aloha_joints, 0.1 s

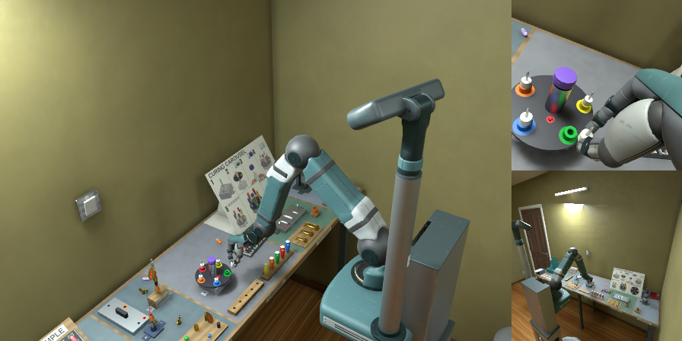R joints -1 41 121 -21 24, 586 38 111, 8 24 -97, 95 -30 0, 1, tips 15 34 124, 17 57 126, 6 44 64. Torso joints 718. Base. Camera -366 1064 1317, 54 -67 -51, -79 -61 -4
[-0.019, 0.713, 2.110, -0.372, 0.415, 0.01, 0.015, 0.034, 0.124, 0.017, 0.057, 0.126, 0.006, 0.044, 0.064, 0.718, 0.000, 0.000, 0.000]

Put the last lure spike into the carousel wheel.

[-0.039, 0.738, 2.043, -0.330, 0.416, 0.00, 0.017, 0.048, 0.120, 0.018, 0.043, 0.121, 0.006, 0.045, 0.062, 0.718, 0.000, 0.000, 0.000]
